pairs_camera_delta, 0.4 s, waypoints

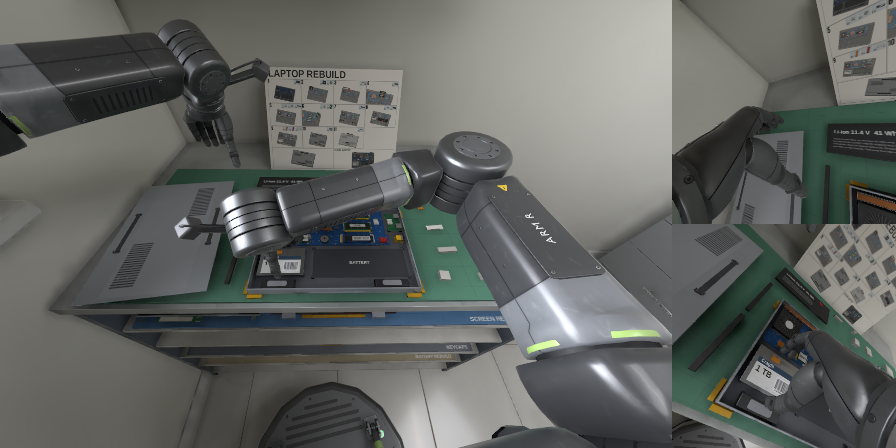R -120 67 488, -2 72 69, -3 -69 72, 73, tips 15 3 124, 24 91 125, 6 91 125, -10 43 56, -22 42 51. L -256 -173 529, -3 67 75, 59 61 -53, 96, tips 15 12 123, 21 -106 124, 4 -106 125, -13 -107 122, -28 -104 102. Base. Head -11 41. Camera 458, 2 -67 -75

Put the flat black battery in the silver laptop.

R: position x=+0 y=-12 z=-13 grip=+7 thumb thumb_x=+0 thumb_y=-4 thumb_z=+0 index index_x=+0 index_y=+3 index_z=+0 middle middle_x=+0 middle_y=+4 middle_z=+0 ring ring_x=+0 ring_y=-2 ring_z=+5 little little_x=+1 little_y=-3 little_z=+7 | L: position x=+0 y=+0 z=+0 | base forward=+0 left=+0 turn_left=+0.0
